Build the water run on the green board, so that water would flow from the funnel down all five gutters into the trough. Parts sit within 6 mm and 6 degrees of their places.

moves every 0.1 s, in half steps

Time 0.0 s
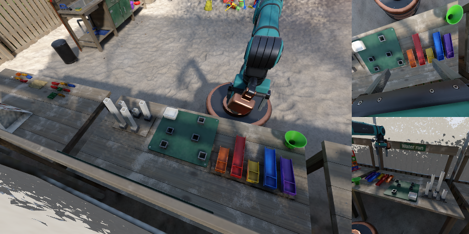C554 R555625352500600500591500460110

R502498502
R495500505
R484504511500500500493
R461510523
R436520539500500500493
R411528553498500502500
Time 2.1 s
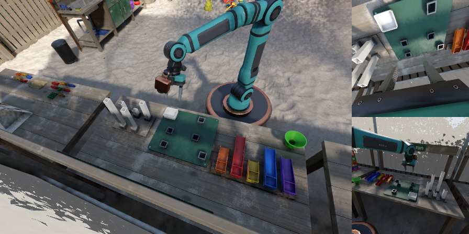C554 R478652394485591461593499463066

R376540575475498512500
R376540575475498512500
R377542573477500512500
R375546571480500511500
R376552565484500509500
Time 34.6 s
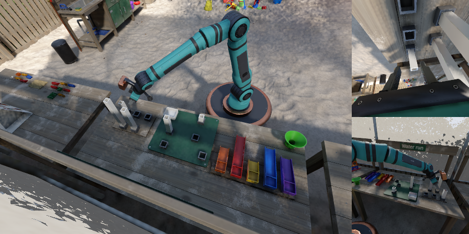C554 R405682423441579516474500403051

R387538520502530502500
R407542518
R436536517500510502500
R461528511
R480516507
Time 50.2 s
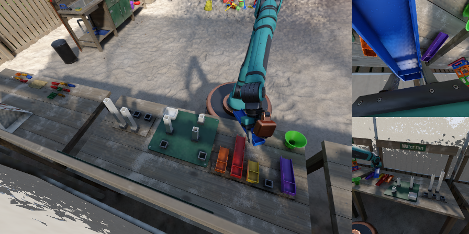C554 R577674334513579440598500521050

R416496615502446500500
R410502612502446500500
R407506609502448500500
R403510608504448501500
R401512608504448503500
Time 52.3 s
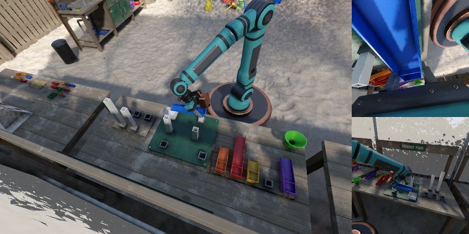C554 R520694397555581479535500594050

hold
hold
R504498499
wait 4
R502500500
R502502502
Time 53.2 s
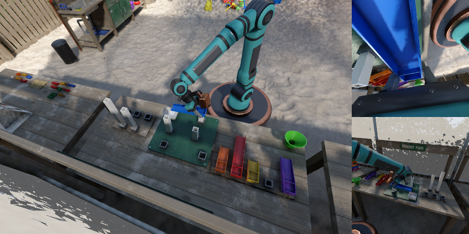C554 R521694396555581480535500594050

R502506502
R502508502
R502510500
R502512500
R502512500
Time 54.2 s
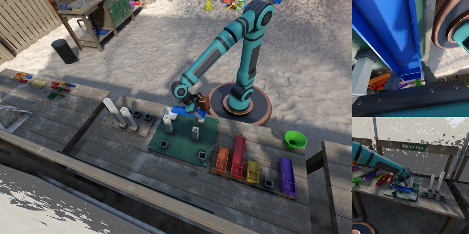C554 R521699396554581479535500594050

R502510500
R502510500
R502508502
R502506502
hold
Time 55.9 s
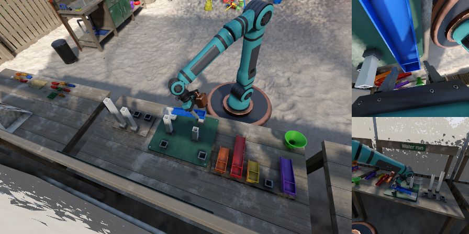C554 R517692397554581477539500592066

R503404464500534498500
R518416444498542498500
R527434430498548498500
R533452421498550498500
R538466415498552500500
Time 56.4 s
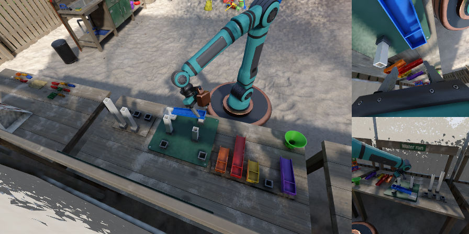C554 R519679387547581465561499579066

R539478411496552499500
R539488410496552499500
R539496410496552499500
R539504410496552499500
R539508411496552499500
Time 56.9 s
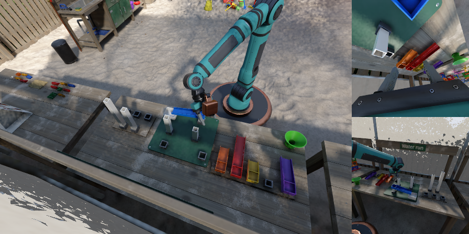C554 R527677368531580449586500551066

R537512411496552499500
R534518413496552499500
R534524413496552499500
R534526415496552501500
R532530416496552501500
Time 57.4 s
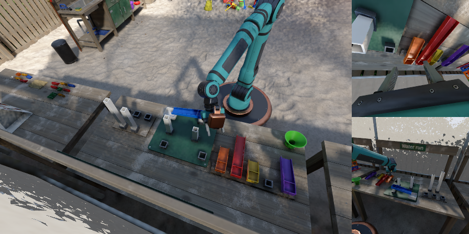C554 R534681351512579440598499519066

R531532418496552501500
R527536420496550501500
R525542421496550501500
R520550422496550501500
R516556422496550501500
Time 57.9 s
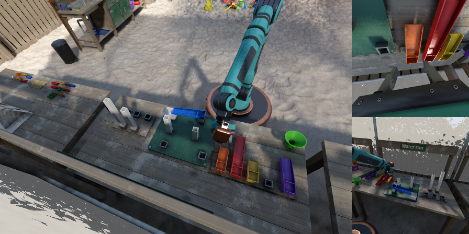C554 R539690335490578438599500484066

R512560423496544501500
R505562430496534501500
R499556441498524502500
R495544458
R496528475
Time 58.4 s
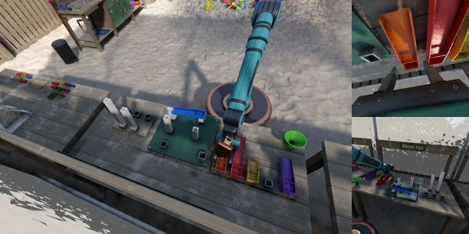C554 R539701323478577440594500465066

hold
R499504496
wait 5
R500498502
hold
hold
R496506497
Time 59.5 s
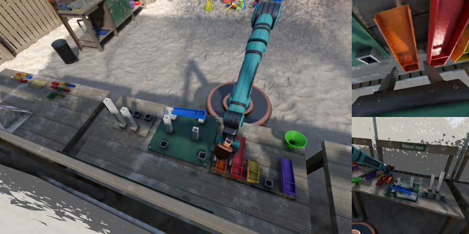C554 R539703322477577440594500465066

R494514489
R490530478
R487540469
R487538469
R490528476
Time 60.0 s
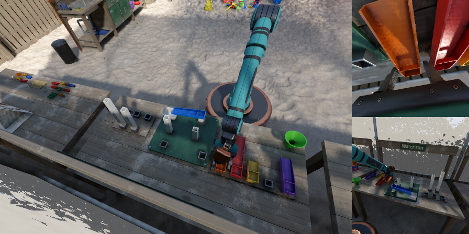C554 R537708317477577440594500465066

R494516487
hold
hold
R500500500498500500472
hold
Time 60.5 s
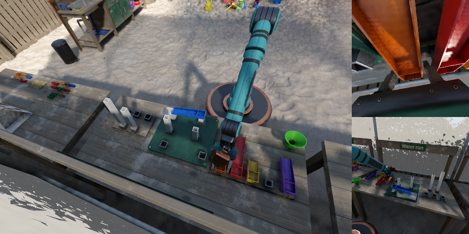C554 R536710316477577440594500465058

hold
hold
R502496502500500500500
R502486502
R501472504
R501448506
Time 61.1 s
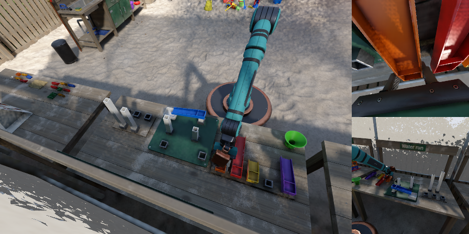C554 R536709316477577440594500465050

R498428512
R489412528
R475402548
R460400572502500500500
R449402590502500498500
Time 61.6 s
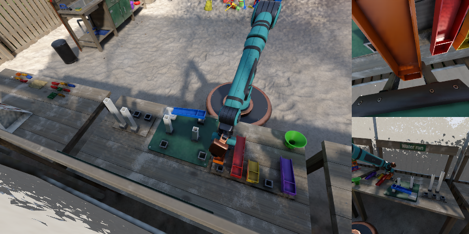C554 R532692323478577440594500465050

R440406605504500499500
R435414612504500499500
R432422618506500499500
R429434621506502499500
R426450625
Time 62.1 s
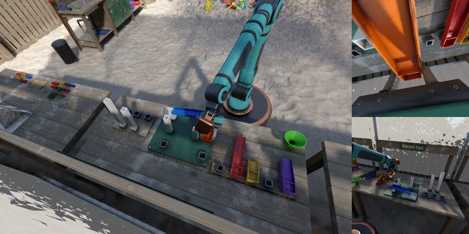C554 R518676345478579442594500465050

R427470623504502499500
R435500610
R449526588
R467538559
R482536533
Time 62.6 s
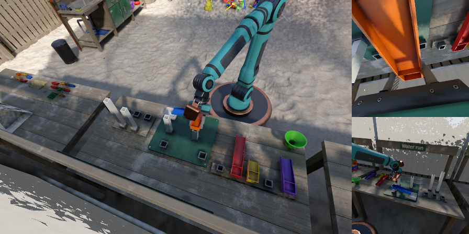C554 R507678363479580444593500464050

R493524515
R499512508
hold
R502500502
hold
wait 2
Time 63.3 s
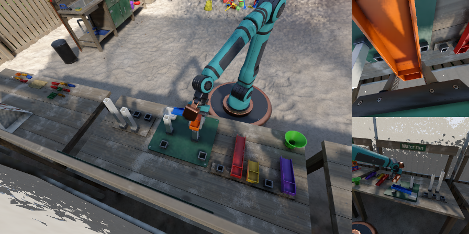C554 R507681364479580444593500464050

hold
hold
R502498500
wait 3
R502502500
R502506500
R502510500
R502510502
R502510502
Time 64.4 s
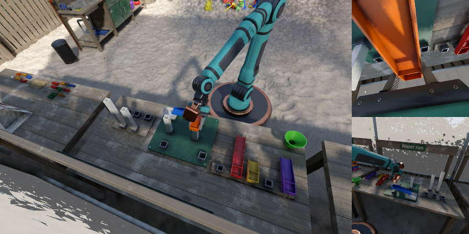C554 R507683364479580444593500464050

R502512502
R502512502
R502512502
R502510502
R502510500
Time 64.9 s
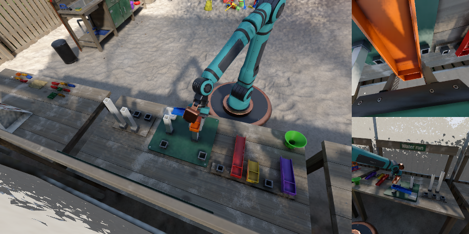C554 R507685364479580444593500464050

R502510500
R502512500
R502512502
R502510502
hold
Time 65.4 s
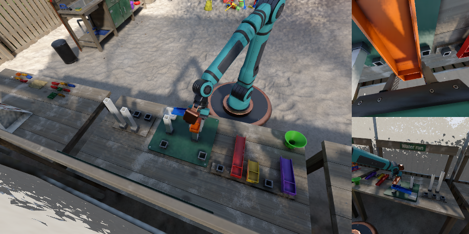C554 R507688364479580444593500464050

hold
hold
R502500500500498500516
hold
hold
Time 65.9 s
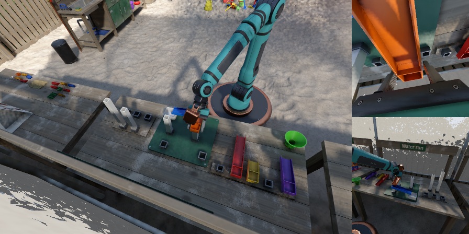C554 R507689364479580444594500465066

hold
R503492505
R506482511
R510464522
R516442535
R526422535
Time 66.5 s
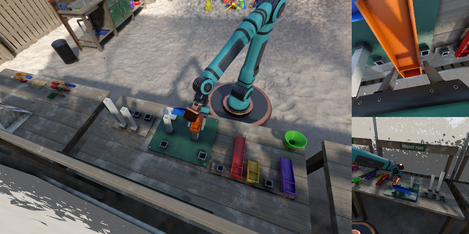C554 R508686366479580444594500465066

R536408525
R553408500
R572420471
R593442446
R606462430
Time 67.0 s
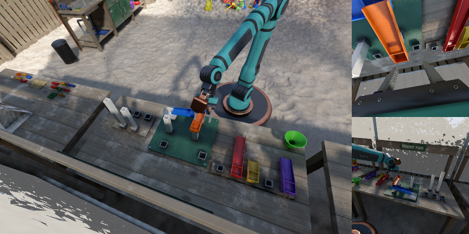C554 R518669366479580444594500465066

R614480421
R619496418
R621506416
R621516418
R621522418
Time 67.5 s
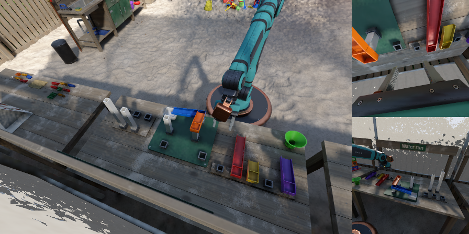C554 R541668350478580444594501465066

R621526418
R622530421
R620532420
R620536422
R620538422
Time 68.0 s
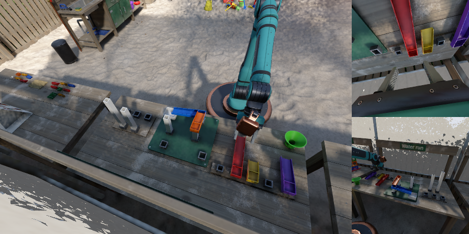C554 R564674335478580444594501465066

R618540422
R618542422
R616546422
R614548421
R612550419
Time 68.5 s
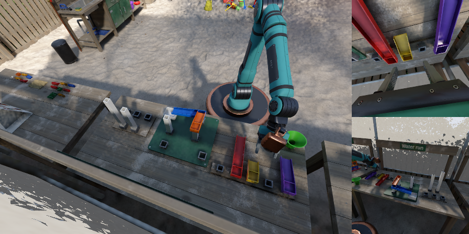C554 R587683319478580444594501465066

R608552418
R605556417
R597560416
R580562419
R558558425
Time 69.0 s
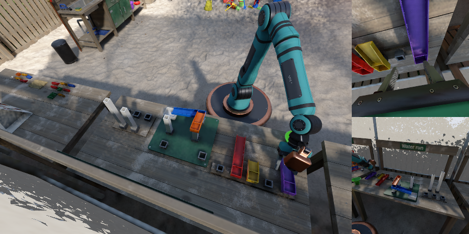C554 R607694303479580444594500465066

R535552439
R516540458
R505526474
R500512490500500500500
hold
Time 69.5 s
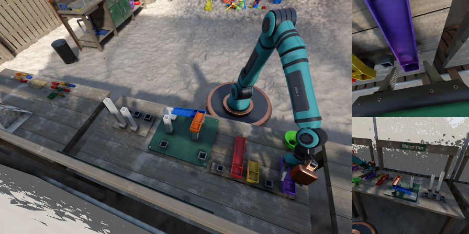C554 R612702294479580444594500465066

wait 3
R498498502
hold
hold
R494504497
R492514490
R487530479
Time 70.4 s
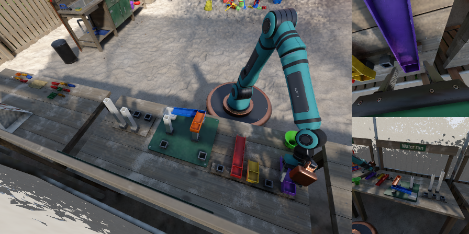C554 R611703293479580444594500465066

R487540471
R487538473
R490530478
hold
hold
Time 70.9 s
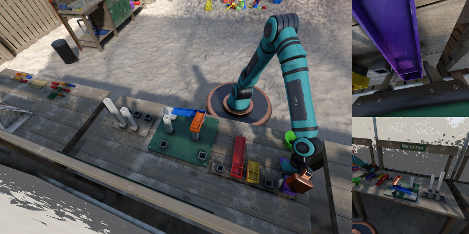C554 R609710288479580444594500465066

R498500500
R498498502500500500472
hold
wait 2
R500496502
R500486502
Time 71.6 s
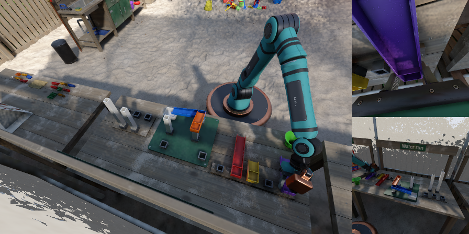C554 R609711288479580444594500465050

R499470504
R499448506
R494428509
R474416522
R450410538
